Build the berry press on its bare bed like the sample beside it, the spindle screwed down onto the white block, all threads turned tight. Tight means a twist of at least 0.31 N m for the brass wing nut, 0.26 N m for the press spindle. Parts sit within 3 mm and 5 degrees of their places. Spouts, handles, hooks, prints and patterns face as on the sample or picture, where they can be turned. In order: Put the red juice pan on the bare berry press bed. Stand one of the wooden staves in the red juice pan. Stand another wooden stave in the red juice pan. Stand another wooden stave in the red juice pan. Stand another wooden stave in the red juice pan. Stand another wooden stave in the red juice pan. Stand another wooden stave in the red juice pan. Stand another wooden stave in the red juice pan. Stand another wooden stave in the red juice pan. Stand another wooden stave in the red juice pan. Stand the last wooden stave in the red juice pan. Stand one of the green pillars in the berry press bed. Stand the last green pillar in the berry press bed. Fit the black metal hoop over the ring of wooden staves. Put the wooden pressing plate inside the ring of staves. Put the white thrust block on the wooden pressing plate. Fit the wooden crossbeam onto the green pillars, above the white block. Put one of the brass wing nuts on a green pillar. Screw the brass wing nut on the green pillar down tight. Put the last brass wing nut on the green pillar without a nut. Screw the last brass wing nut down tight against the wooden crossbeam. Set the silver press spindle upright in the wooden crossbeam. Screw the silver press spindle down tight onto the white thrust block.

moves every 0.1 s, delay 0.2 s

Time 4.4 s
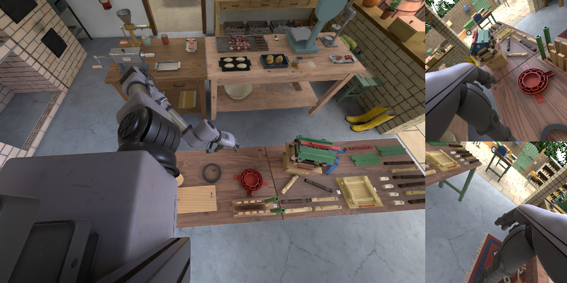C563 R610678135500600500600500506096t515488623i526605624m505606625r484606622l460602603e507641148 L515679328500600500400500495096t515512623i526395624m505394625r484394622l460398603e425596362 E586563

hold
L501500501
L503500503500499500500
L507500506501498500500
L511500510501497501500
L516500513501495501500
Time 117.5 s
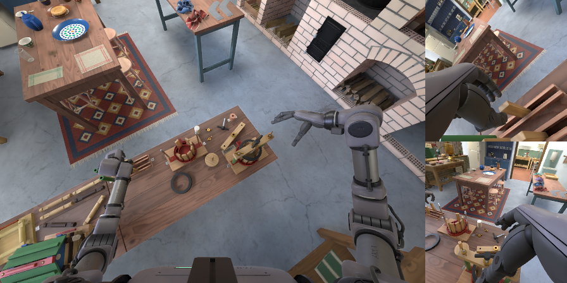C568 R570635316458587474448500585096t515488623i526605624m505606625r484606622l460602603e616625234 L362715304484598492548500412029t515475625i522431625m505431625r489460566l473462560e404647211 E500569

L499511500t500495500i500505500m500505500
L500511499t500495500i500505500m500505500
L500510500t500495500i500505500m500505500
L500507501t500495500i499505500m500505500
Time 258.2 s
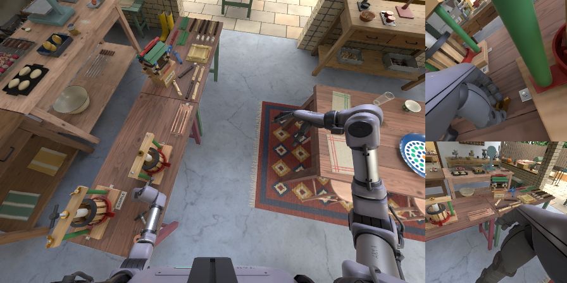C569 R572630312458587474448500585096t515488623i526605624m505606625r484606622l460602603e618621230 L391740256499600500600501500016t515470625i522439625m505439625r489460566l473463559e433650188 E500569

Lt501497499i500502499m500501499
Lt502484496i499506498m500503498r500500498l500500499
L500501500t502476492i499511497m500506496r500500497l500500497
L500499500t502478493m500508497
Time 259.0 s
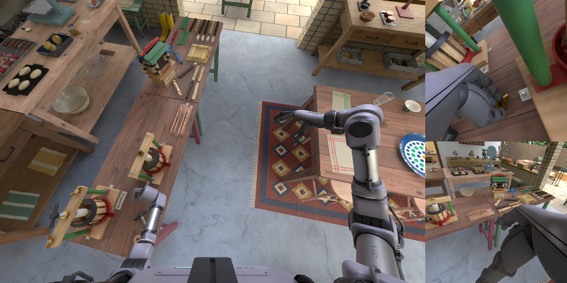C569 R572630312458587474448500585096t515488623i526605624m505606625r484606622l460602603e618621230 L391737256499600500600501500011t514467624i522439626m505443625r489460562l473463556e433649186 E500569

L499444500500503500500t503477491i499514495m500509496l500499498
L499440501500503499500t504474490i499516494m500510495r500499497l500499498
L500438504500503499500t504473489i499517494m500511495l500499498
L501439509499503500500r500499498
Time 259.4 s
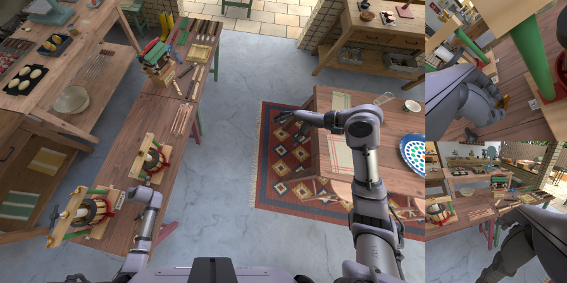C569 R572630312458587474448500585096t515488623i526605624m505606625r484606622l460602603e618621230 L391716256499600500600501497011t514467624i522440626m505444625r489460559l473462554e429645176 E500569

L502441517499503500500r500499498l500499499
L503445526500503500500
L503453533500503500500
L504462536499503500500i499518493m500511494r500499500l500499499
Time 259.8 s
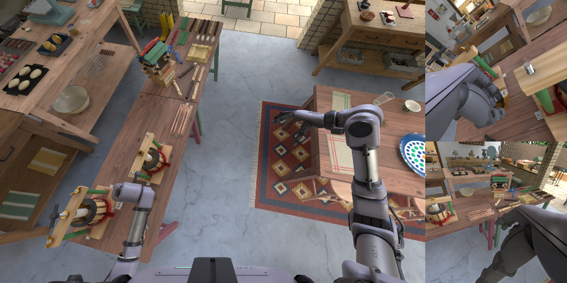C569 R572630312458587474448500585096t515488623i526605624m505606625r484606622l460602603e618621230 L392690261500600500600500493010t514467624i522440626m505444625r488458556l473461552e424645179 E500569

L504473534
L503486527500501500500
L501500515
L500510505
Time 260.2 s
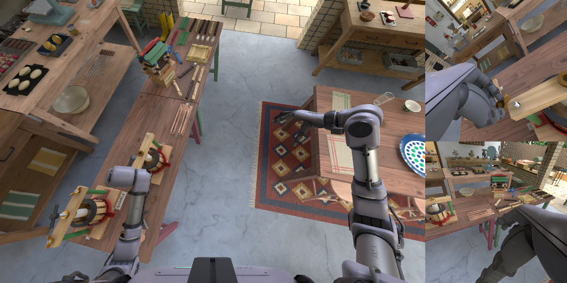C569 R572630312458587474448500585096t515488623i526605624m505606625r484606622l460602603e618621230 L393675276500600500599500489010t514467624i522440626m505444625r488457556l472460551e425649196 E500569

L500510500t503482494i499514495m500507497
L500504500
hold
Lm500507496
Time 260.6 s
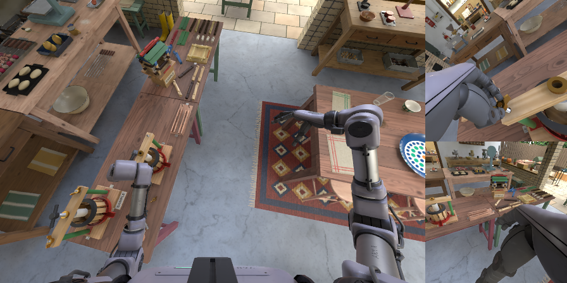C569 R572630312458587474448500585096t515488623i526605624m505606625r484606622l460602603e618621230 L394678278500600500599500489010t514467624i522440626m505444625r488457556l472460551e426650196 E500569

L501499500501501500500
L502499498506502504500
L503499497510502507500
L503499497507501505500t503480493
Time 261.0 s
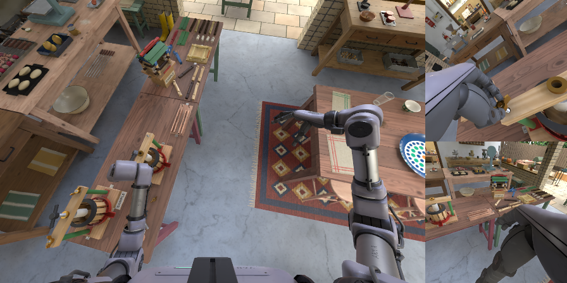C569 R572630312458587474448500585096t515488623i526605624m505606625r484606622l460602603e618621230 L394678278499600502599501488011t514467624i522440626m505444625r488457556l472460551e428650194 E500569

Lt503481494m500506497
hold
hold
hold
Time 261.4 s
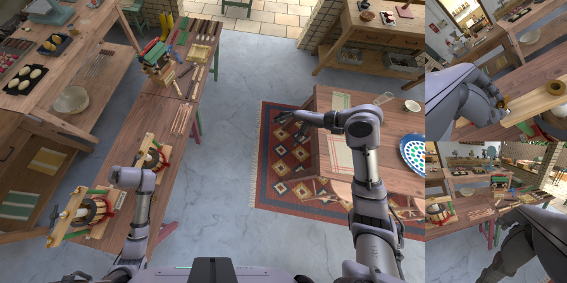C569 R572630312458587474448500585096t515488623i526605624m505606625r484606622l460602603e618621230 L394677278493599510599508487011t514467624i522440626m505444625r488457556l472460551e430650190 E500569

hold
L500502500
L500504499500500499500
L500505499
L499505499500500499500
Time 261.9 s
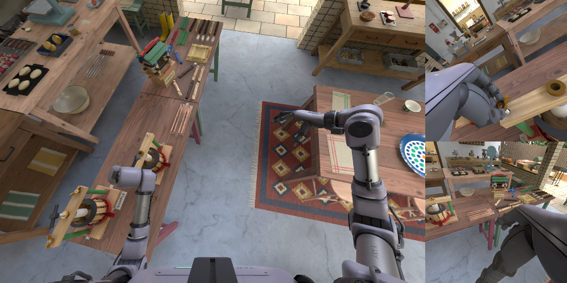C569 R572630312458587474448500585096t515488623i526605624m505606625r484606622l460602603e618621230 L394678278494599510599508487011t514467624i522440626m505444625r488457556l472460551e430650190 E500569

L500506500
L500506500
L500505500
L500505500
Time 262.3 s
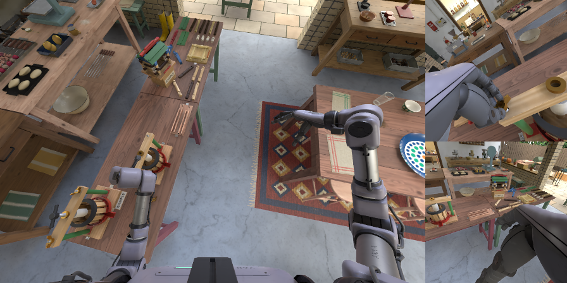C569 R572630312458587474448500585096t515488623i526605624m505606625r484606622l460602603e618621230 L394680278495599510599506487011t514467624i522440626m505444625r488457556l472460551e430649189 E500569

L500505500
L500505500
L500504500t503481493i499515494
Lt503478492i499516494m500507497
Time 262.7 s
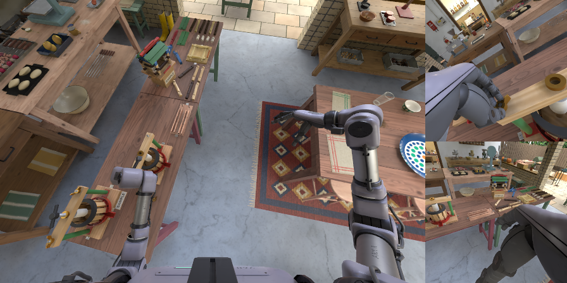C569 R572630312458587474448500585096t515488623i526605624m505606625r484606622l460602603e618621230 L394683278495599510599507487011t514467624i522440626m505444625r488457556l472460551e430649189 E500569

L501504499t504475490i499517493m500509496
L501505499t504473489i499518493
L500500500
hold
hold
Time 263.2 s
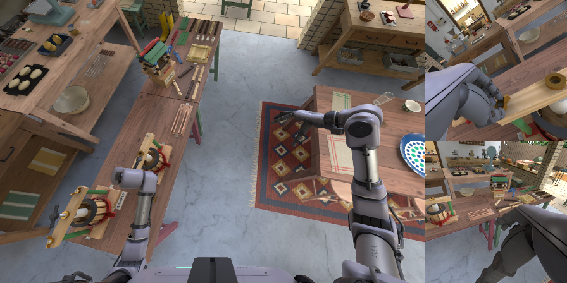C569 R572630312458587474448500585096t515488623i526605624m505606625r484606622l460602603e618621230 L394683278495599510599506487010t514467624i522440626m505444625r488457556l472460551e430649189 E500569

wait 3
L500500500500511500500
L499500500500524500500
L498501499500537500500t504478491i499517493m500508496
L498501499500546500500t504476490i499518492m500509496
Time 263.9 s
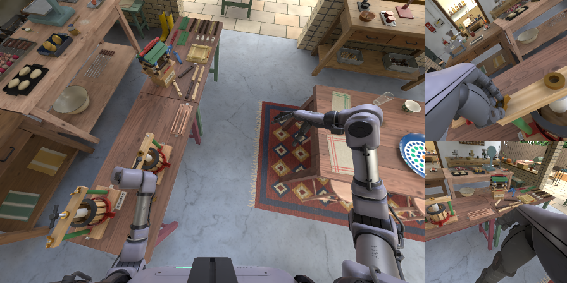C569 R572630312458587474448500585096t515488623i526605624m505606625r484606622l460602603e618621230 L394683278496599510597506475010t514467624i522440626m505444625r488457556l472460551e426647184 E500569

L498500500501551500500t505474490i498519492
L498500500501552499500t504474490
L499500500500552499500
L499500500500550499500
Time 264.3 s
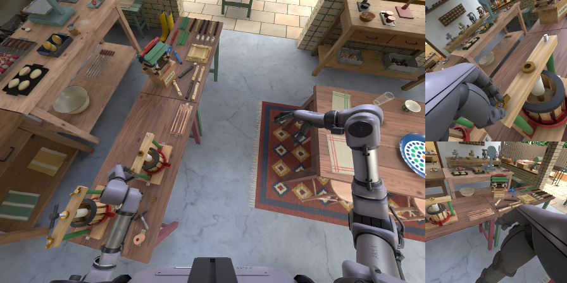C569 R572630312458587474448500585096t515488623i526605624m505606625r484606622l460602603e618621230 L393683278503599511558507419010t515467624i522440626m505444625r488457556l472460551e394627171 E500569

L499500500500542499500
L500500500500529500500
L500500500500516500500
hold
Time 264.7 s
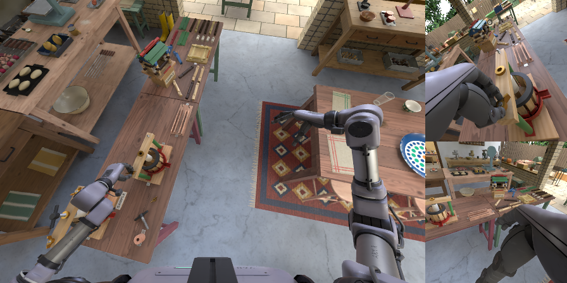C569 R571636314458587475449500586096t515488623i526605624m505606625r484606622l460602603e617626232 L392689281509599506495507400010t515466624i522439626m505444625r488457556l472460551e368606183 E500569

L500500499
hold
hold
Lt502481493i499515494m500507496
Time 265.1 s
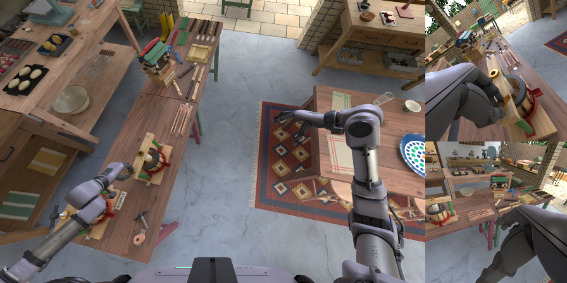C569 R572630312458587474448500585096t515488623i526605624m505606625r484606622l460602603e618621230 L393683278510599506487507401010t515466624i522439626m505444625r488457556l472460551e368598182 E500569

Lt501494498i500505498m500503499
Lt500501500i500499500m500499500
hold
Lt500501500m500499500
Li500500499
Lt500503500i500498500m500498500
Lt500506500i501495499m500491499r500501503l500501502
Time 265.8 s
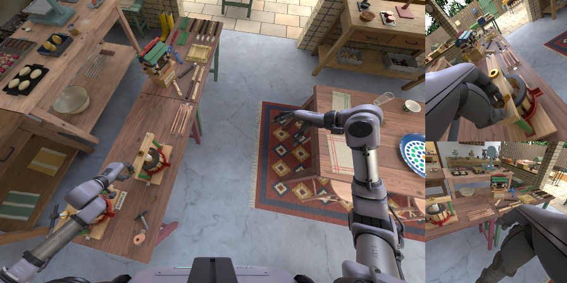C569 R572630312458587474448500585096t515488623i526605624m505606625r484606622l460602603e618621230 L393683278510599505487507401015t515468624i522436626m505441626r488457556l472460551e368598182 E500569

Lt500509500i501492499m500486499r500501505l501502505
Lt500511500i501491499m500485499r500501505l501502506
Lt500511500i501491500m500489500r500501505l500501505
Lt500507500r500501505l500500504
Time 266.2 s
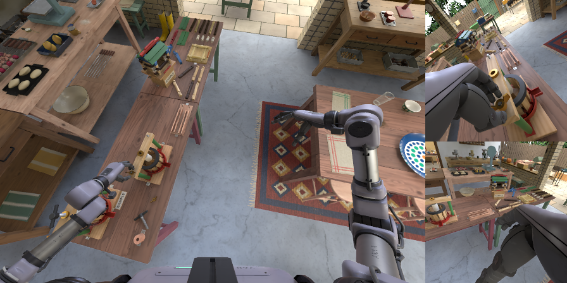C569 R572630312458587474448500585096t515488623i526605624m505606625r484606622l460602603e618621230 L393683278510599505487507401034t515477624i523429625m505428625r488458560l473462555e368598182 E500569

Lm500498501r500501504
hold
L499500502500500501500
L497499509497499506500
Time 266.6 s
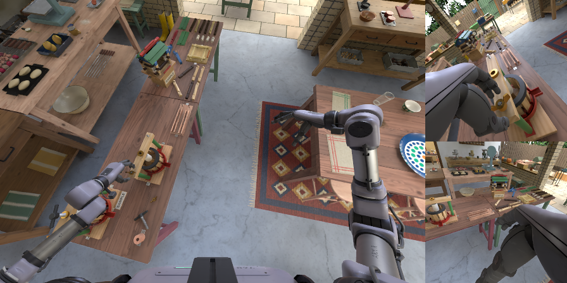C569 R572630312458587474448500585096t515488623i526605624m505606625r484606622l460602603e618621230 L393683278510599505487507401046t515484624i523423625m505422625r489459565l473462559e368598182 E500569

L495498516494498509500
L494498521496498506500
L494499523498498503500
L503500521500497501500
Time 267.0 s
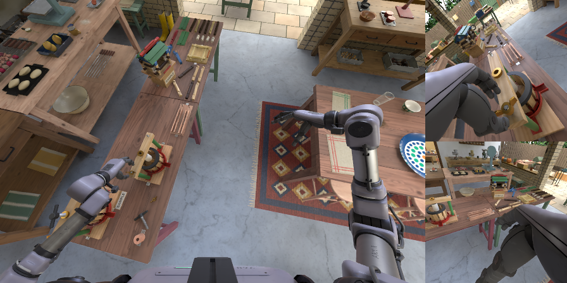C569 R572630312458587474448500585096t515488623i526605624m505606625r484606622l460602603e618621230 L391682284501600500489500401046t515484624i523423625m505423625r489460566l473462559e373609183 E500569

L514500518500497500500
L521500507500497500500t500497500
L523500496500497500500
L516501484500497500500t502497501
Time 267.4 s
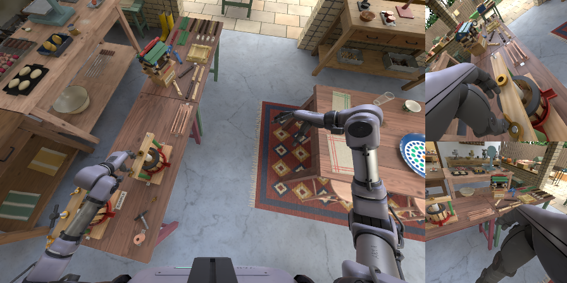C569 R572630312458587474448500585096t515488623i526605624m505606625r484606622l460602603e618621230 L395682291500600499493499400047t513485624i523423625m505423625r489460566l473462559e384625186 E500569

L506501477500496500500t503499501
L492501477500496500500
L482501483500497500500
L476500496500497500500t500503500
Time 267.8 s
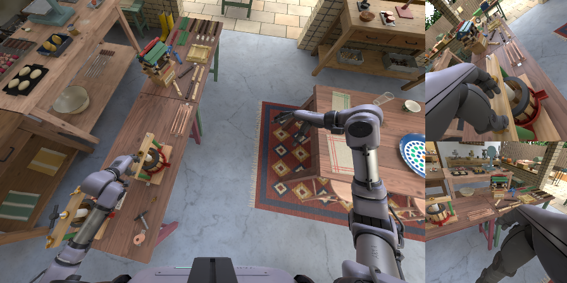C569 R572630312458587474448500585096t515488623i526605624m505606625r484606622l460602603e618621230 L398682283500600499498499400043t516481625i523423625m505423625r489460566l473462559e383621179 E500569

L477500508500497500500
L485500518500497500500t498503500
L496500523501497500500
L509501520501497500500t497499499
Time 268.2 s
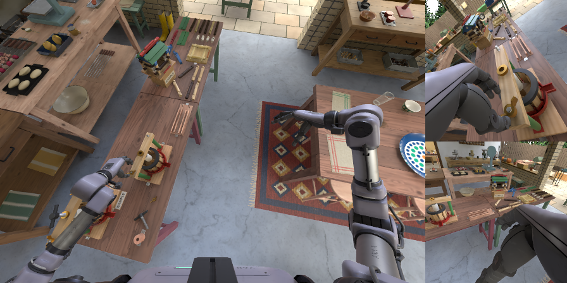C569 R572630312458587474448500585096t515488623i526605624m505606625r484606622l460602603e618621230 L389683285500600499503499400047t517485625i523423625m505423625r489460566l473462559e377614182 E500569

L518500513500497500500
L522500502500497500500t500497499
L523500491500497500500t504498500
L513501480500496500500t504499500
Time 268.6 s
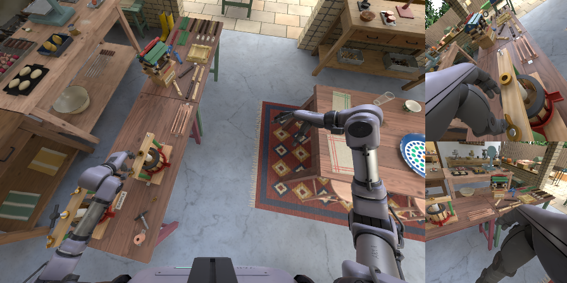C569 R571636314458587475449500586096t515488623i526605624m505606625r484606622l460602603e616626232 L394688294500600500507500400046t512484624i523423625m505423625r489460566l473462559e387634188 E500569

L501501476500496500500t504501501
L487501479500497500500
L478500488500497500500t501503501
L476500501500497500500t499503500
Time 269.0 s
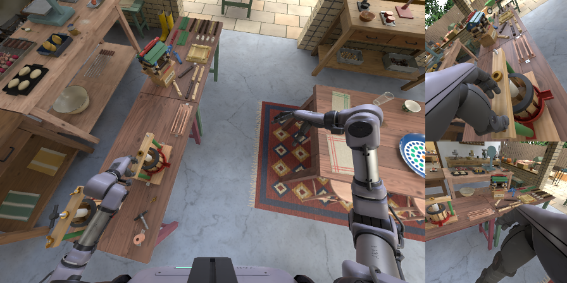C569 R572630312458587474448500585096t515488623i526605624m505606625r484606622l460602603e618621230 L396683282500600500512500401044t517482624i523423625m505423625r489460566l473462559e386623178 E500569

L480500512500497500500
L490501520500497500500
L501500523500497500500t498499500
L514500518500497500500t498498500
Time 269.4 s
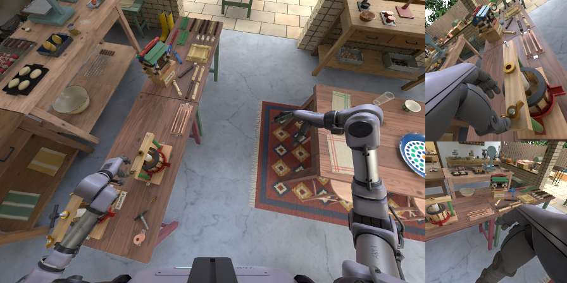C569 R572630312458587474448500585096t515488623i526605624m505606625r484606622l460602603e618621230 L388683286500600500517500401049t516487624i523423625m505423625r489460566l473462559e381620182 E500569

L521500510500497501500t499496500
L523500497500497500500t503496500
L519501485500497500500
L506501478500496500500t503500500
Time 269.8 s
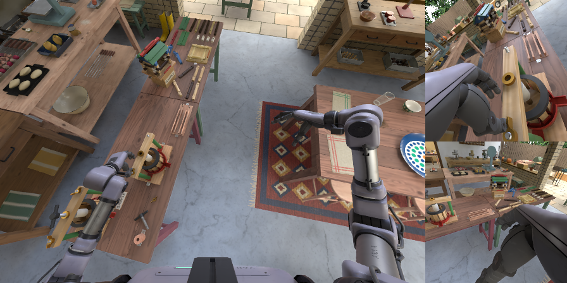C569 R571636314458587475449500586096t515488623i526605624m505606625r484606622l460602603e617626232 L394689293500600500521500402045t512483624i523423625m505423625r489460566l473462559e392638187 E500569

L495501476500496500500t503502500
L483501483500497500500t501503500
L477500493500497500500t500504501
L478500507500497500500
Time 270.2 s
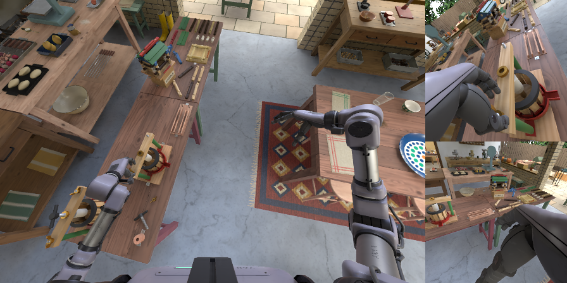C569 R572630312458587474448500585096t515488623i526605624m505606625r484606622l460602603e618621230 L394683281500600500527500404044t517481624i523423625m505423625r489460566l473462559e389626177 E500569

L483500517500497500500
L495500522500497500500t498500500
L507500521500497500500
L518500514500497500500t499497499
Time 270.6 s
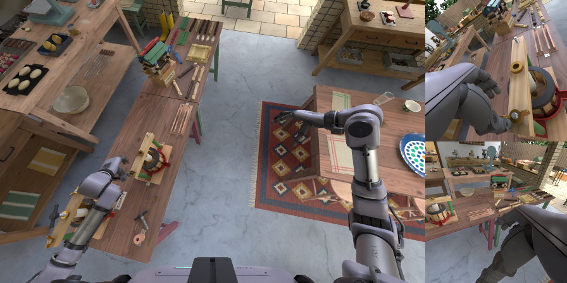C569 R572630312458587474448500585096t515488623i526605624m505606625r484606622l460602603e618621230 L387683287500600500531500405050t516487625i523423625m505423625r489460566l473462559e386625182 E500569

L524500505500497500500t502496499
L522501491500497500500
L514501481500497500500t503500500
L504501481500497500500
